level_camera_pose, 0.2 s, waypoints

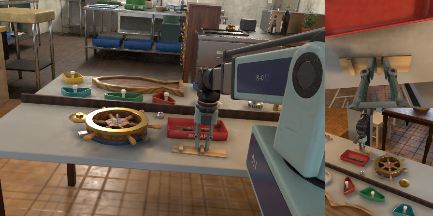R 166 476 929, 0 100 0, 99 0 -11, 21. Base. Camera 500, 2 36 93, 100 -7 0
R541619482500600500599500489021 B500500500

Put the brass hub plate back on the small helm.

R541611482
